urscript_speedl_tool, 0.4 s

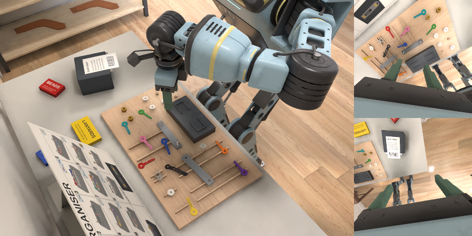R -233 521 1019, 0 100 0, -55 0 84, 110. L -35 678 625, 0 100 0, 20 0 98, 57. Base. Camera 860, -2 78 63, 100 3 0

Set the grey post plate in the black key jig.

speedl(in_tool([0.000, 0.000, 0.000, 0.00, 0.00, 0.00]), a=5) # right
rq_move(0) # right
speedl(in_tool([0.032, -0.002, 0.208, -0.01, 0.00, 1.52]), a=5) # left
rq_move(188) # left
set_base([0.000, 0.000, 0.000])
